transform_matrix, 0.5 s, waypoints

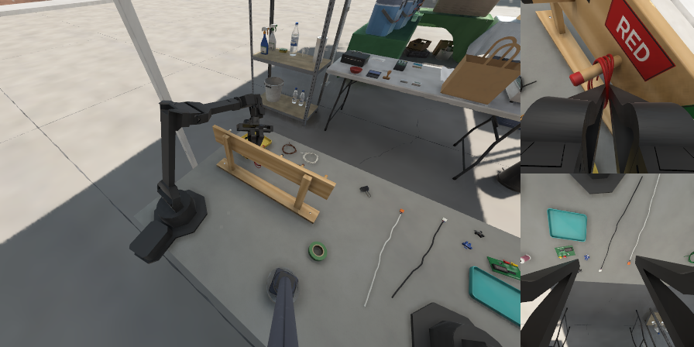R 300 -468 323, 1 4 -100, 1 100 4, 66. L 379 281 162, -65 -32 -69, -65 71 27, 2. Camera -91 33 663, 57 27 -78, 43 -90 0
right matrix: -1.000 0.008 0.012 0.300 0.008 0.999 0.039 -0.468 -0.011 0.039 -0.999 0.323; gripper: 0.066
left matrix: -0.402 -0.649 -0.647 0.379 -0.625 0.710 -0.324 0.281 0.670 0.274 -0.690 0.162; gripper: 0.002

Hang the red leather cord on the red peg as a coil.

right matrix: -1.000 0.008 0.012 0.300 0.009 0.999 0.040 -0.468 -0.011 0.040 -0.999 0.323
left gripper: 0.026
